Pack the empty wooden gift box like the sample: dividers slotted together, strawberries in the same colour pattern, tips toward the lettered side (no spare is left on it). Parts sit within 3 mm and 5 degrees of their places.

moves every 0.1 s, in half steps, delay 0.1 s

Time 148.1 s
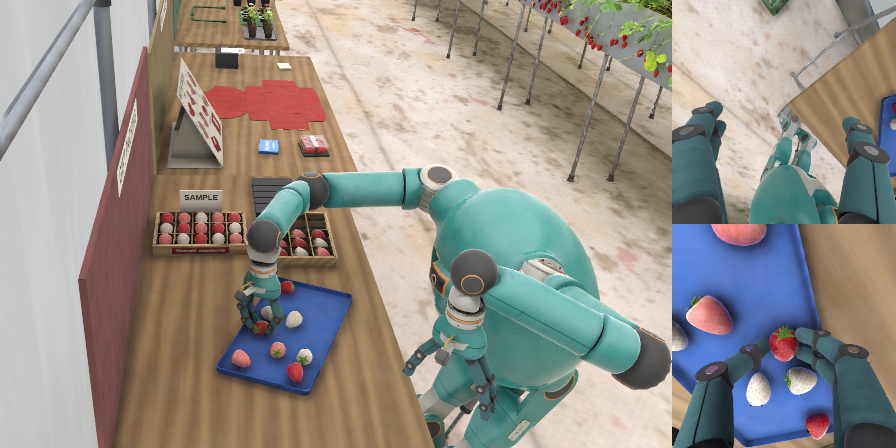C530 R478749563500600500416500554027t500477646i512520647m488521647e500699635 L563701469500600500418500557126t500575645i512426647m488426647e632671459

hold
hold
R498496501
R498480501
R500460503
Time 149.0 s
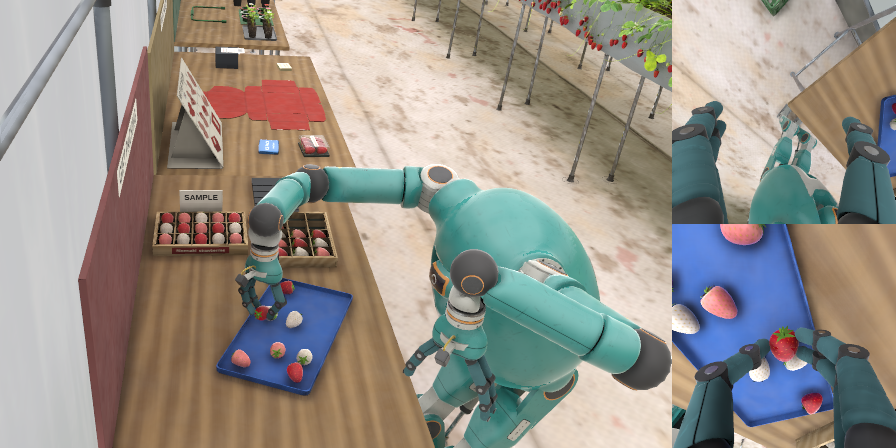C530 R478739568500600500417500556027t500477646i512520647m488521647e499695639 L563701469500600500418499557126t500575645i512426647m488426647e632671459

R515496619500520500500e508492616
R516498623500520497500
R516500623500520497500
R514500622502520499500
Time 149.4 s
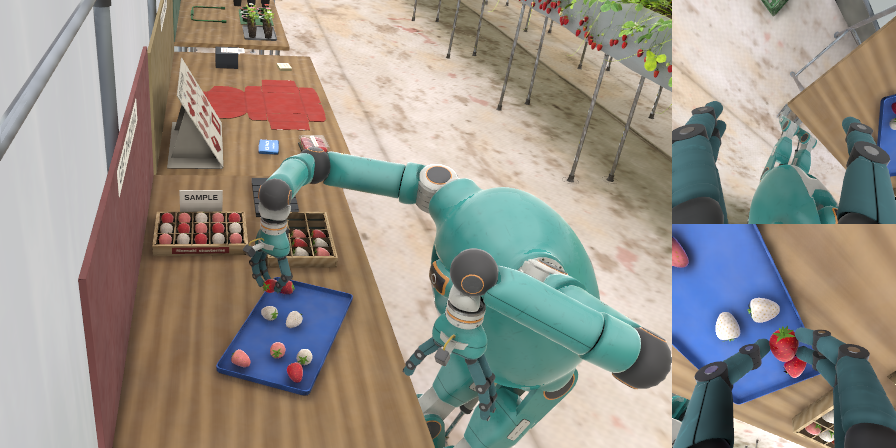C530 R481737592500600499425500566027t500477646i512520647m488521646e501693663 L563701469500600500418499557126t500575645i512426647m488426647e632671459

R516498621502520499500
R517498622502520499500
R517498622502520499500
R516498623500520500500
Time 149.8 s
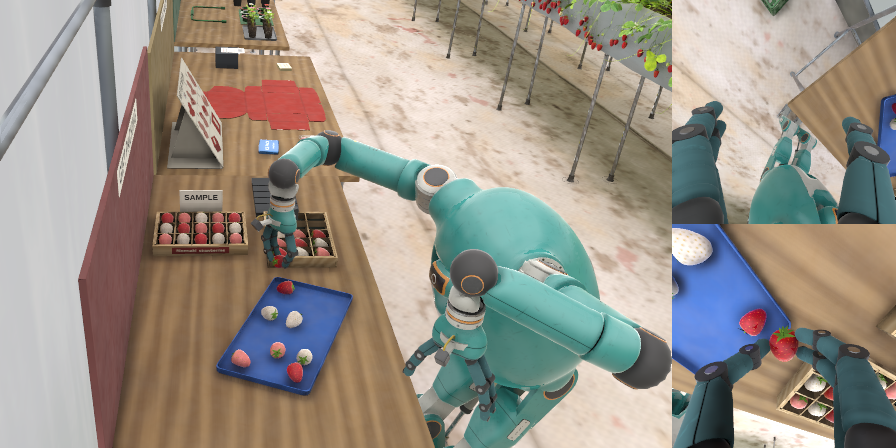C530 R484737619500600500436500577027t500477646i512520647m488521647e512691688 L563701469500600500418499557126t500575645i512426647m488426647e632671459

R514498622500518500500
R514498622502518499500
R514498622502520499500
R516498621500520500500
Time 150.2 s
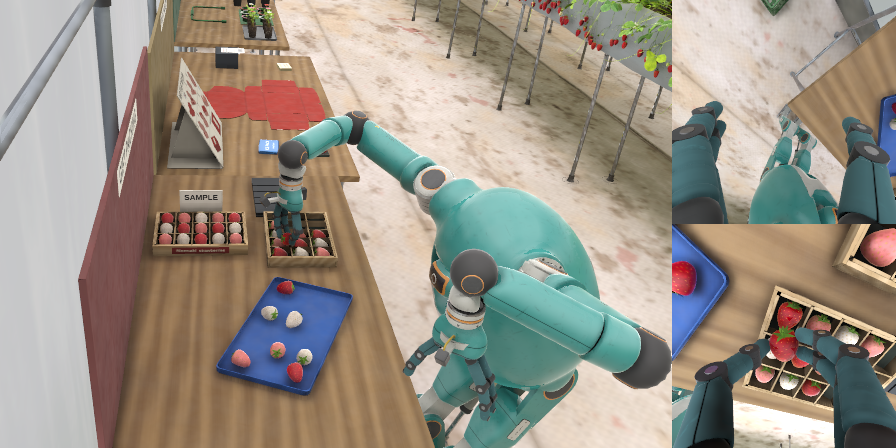C530 R488737646500600500448500586027t500477646i512520647m488521646e531682708 L563701469500600500418499557126t500575645i512426647m488426647e632671459

R517498618500520500500
R515500609502518499500e581452521
R509506576502512499500e552472512
R504512544500506500500e526488506
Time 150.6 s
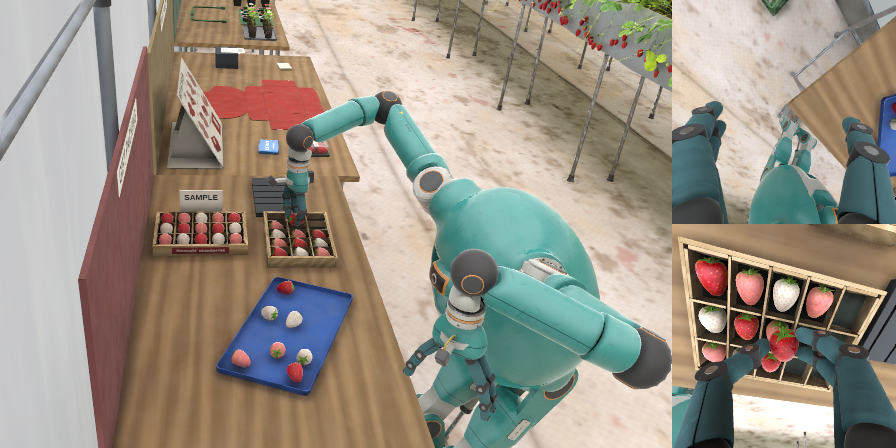C530 R491737672500600500462500592027t500477646i512520647m488521647e551669716 L563701469500600500418499557126t500575645i512426647m488426647e632671459

R501510519
hold
hold
hold
R500514503500502500500m500499500
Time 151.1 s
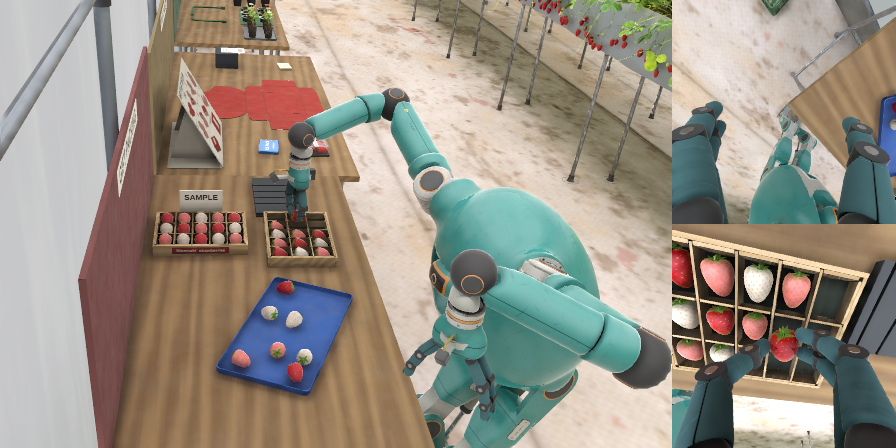C530 R491739678500600500464500593027t500477646i512520647m488521647e554668716 L563701469500600500418500557126t500575645i512426647m488426647e632671459

R500526503i500499499
R500528503
R500522503
R500512500
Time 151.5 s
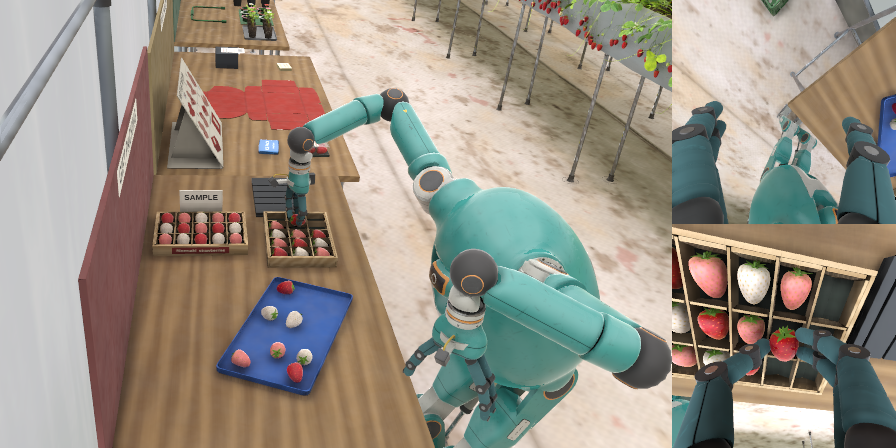C530 R491743678500600500465500594027t500477646i512520647m488521647e554668716 L563701469500600500418500557126t500575645i512426647m488426647e632671459

hold
hold
R500500500
Rt500499500i500501500m500501500
hold
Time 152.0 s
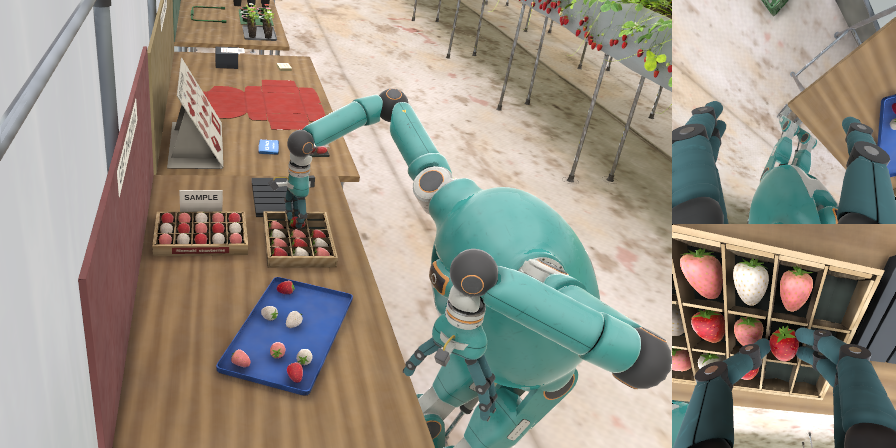C530 R491745678500600500465500594027t500477646i512520647m488521647e553668716 L563701469500600500418500557126t500575645i512426647m488426647e632671459

hold
Rt500499500i500501500m500501500
hold
Rt500499500
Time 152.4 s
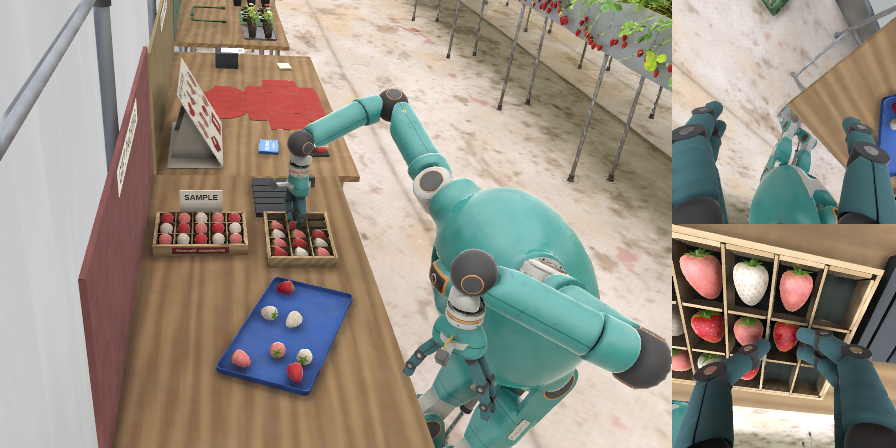C530 R491745678500600500465500594030t500476646i512522647m488522647e553668716 L563701469500600500418500557126t500575645i512426647m488426647e632671459

Rt500499500i500501500m500501500
hold
Ri500501500
Ri500501500
Ri500501500m500501500
Ri500501500
Ri500501500
R500498500t500497500i500504500m500504500
R500480497t500493500i500507500m500507500
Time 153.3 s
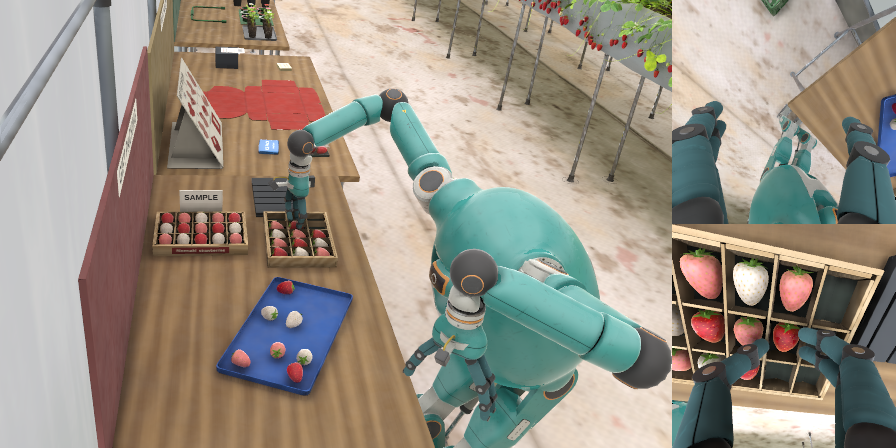C530 R491745678500600500465500594033t500474646i512524647m488524647e553668716 L563701469500600500418500557126t500575645i512426647m488426647e632671459

R499464488500498500500
R501470453500492500500
R504484414500486500500
R505494392500482500500
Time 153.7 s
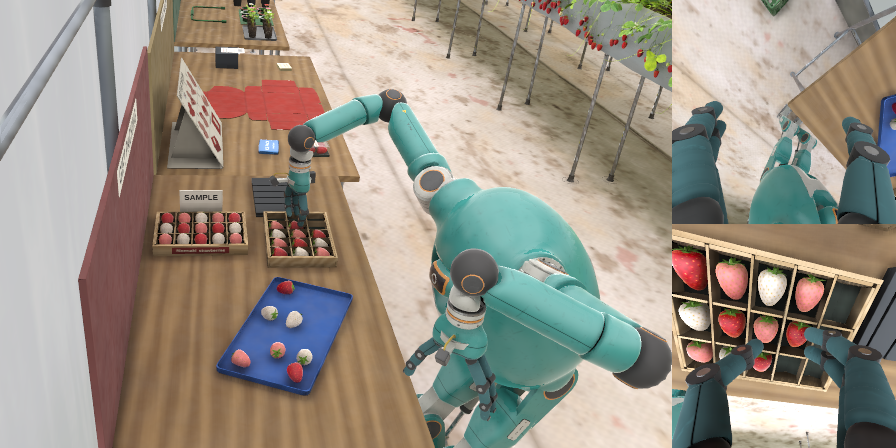C530 R492739671500600500461500592046t500468646i512530647m488531647e552669716 L563701469500600500418500557126t500575645i512426647m488426647e632671459

R505500384500482500500
R505502382500482500500
R506500379500480500500
R506502379500480500500e407546433
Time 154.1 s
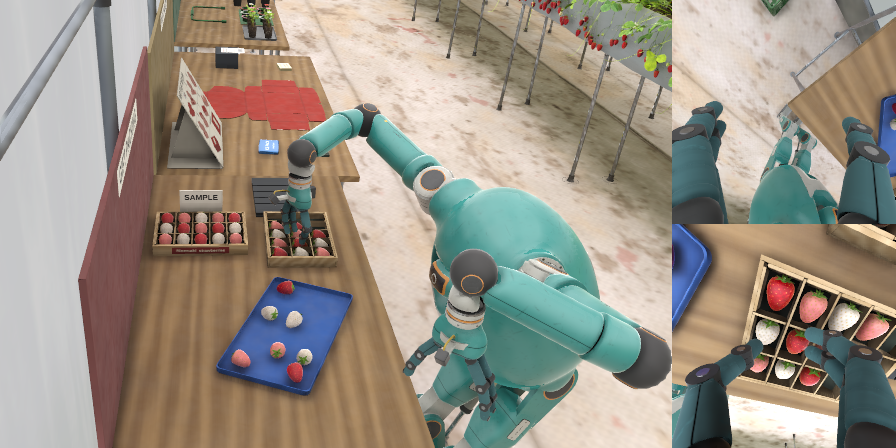C530 R493738646500600500449500586046t500468646i512531647m488531647e535679711 L563701469500600500418500557126t500575645i512426647m488426647e632671459

R505502382499480498500e413538422
R505500382499480498500
R507502381500482500500
R507502381498482501500
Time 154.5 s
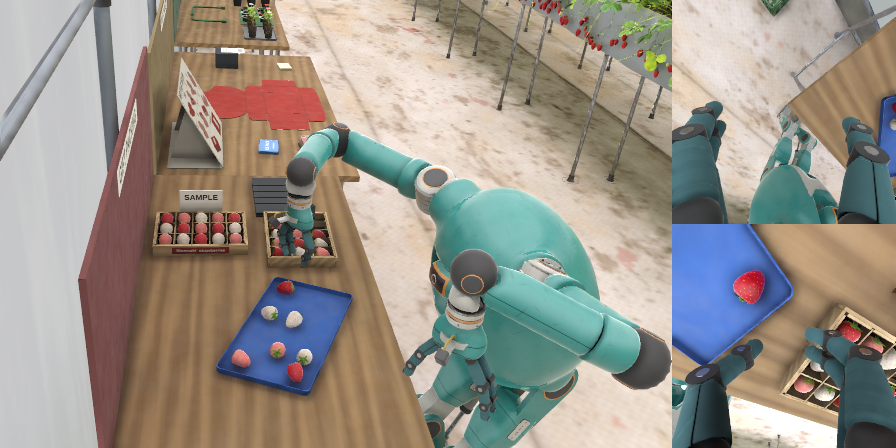C530 R494738619500600500436500577046t500468646i512531647m488531647e516688694 L563701469500600500418500557126t500575645i512426647m488426647e632671459

R505502382498480501500
R505502382500480500500
R505502382500480500500
R506500386498482501500
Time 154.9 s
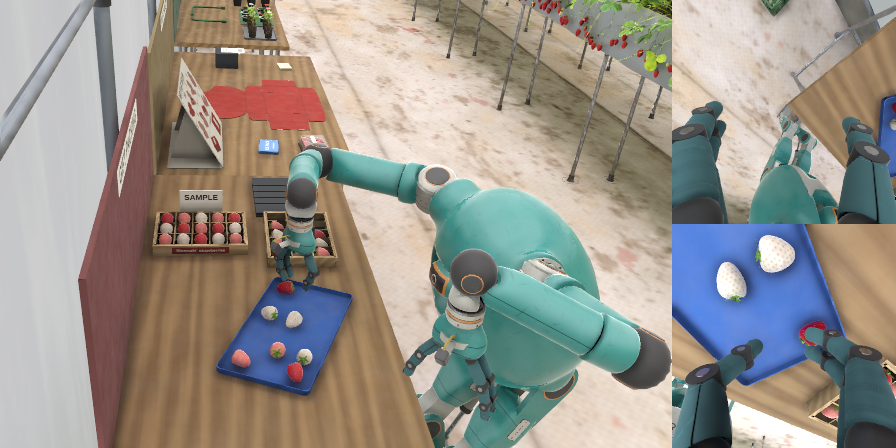C530 R496739593500600501425500567046t500468646i512531647m488531647e503694670 L563701469500600500418500557126t500575645i512426647m488426647e632671459

R505502396498484501500
R504512429497488500500
R501522467e499504474
R500516490500498500500e500500493
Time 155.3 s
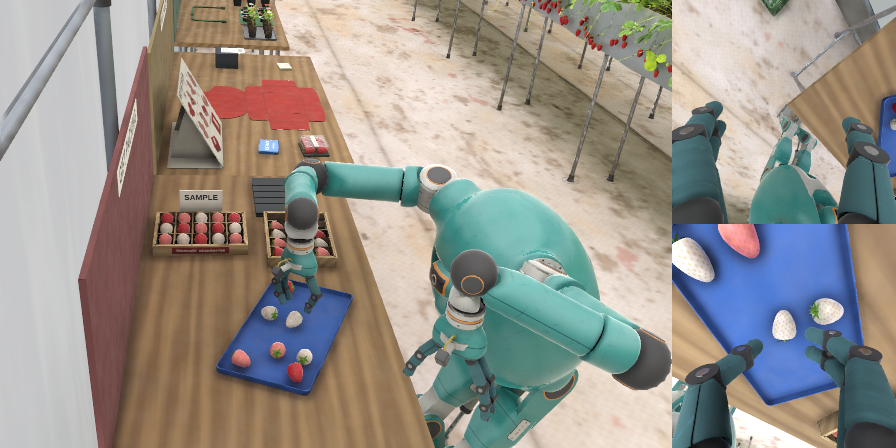C530 R497741574500600500419500558046t500468646i512531647m488531647e499696648 L563701469500600500418500557126t500575645i512426647m488426647e632671459

hold
hold
hold
R500518503t500505500i500495500m500495500
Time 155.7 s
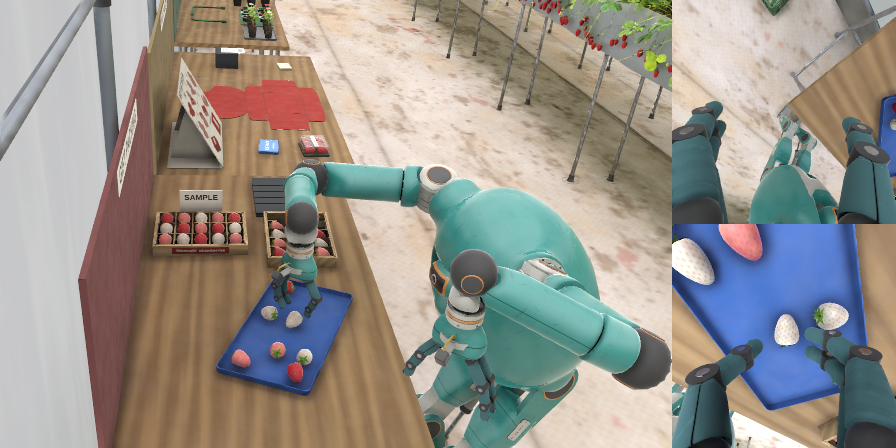C530 R497742574500600501419500558046t500468646i512531647m488531647e499696647 L563701469500600500418500557126t500575645i512426647m488426647e632671459

R500534503498502501500m500494500
R501536502t500506500i500495500m500494500
R501528502t500506500i500495500m500494500
R500516500t500506500i500495500m500494500
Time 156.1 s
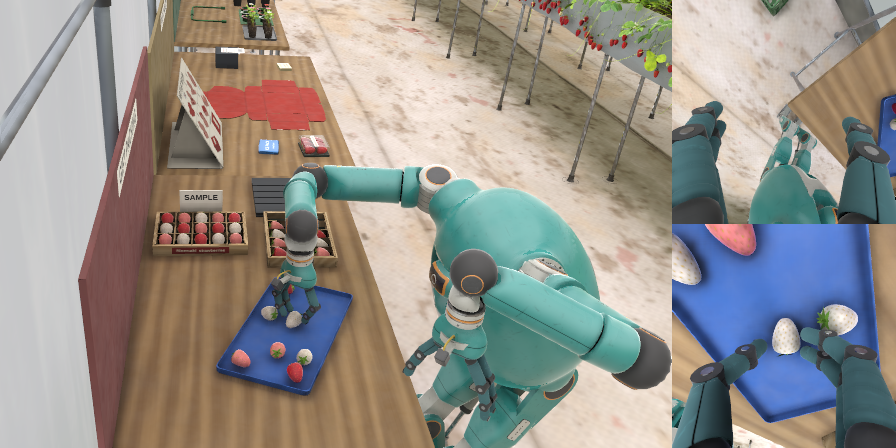C530 R497748574500600500419500559035t500473646i512526647m488525647e499699648 L563701469500600500418500557126t500575645i512426647m488426647e632671459

Rt500506500i500495500m500494500
Rt500506500i500495500m500497500
Rt500500499i500498500m500499500
Rt500503499i500498499m500496499
hold
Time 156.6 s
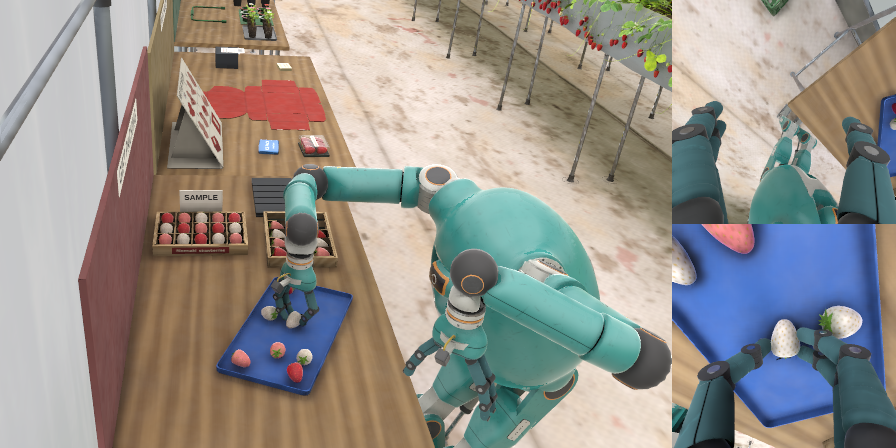C530 R497749574500600500419500559027t500478646i512521647m488522647e499700649 L563701469500600500418500557126t500575645i512426647m488426647e632671459

Rm500497499
hold
hold
R500498500
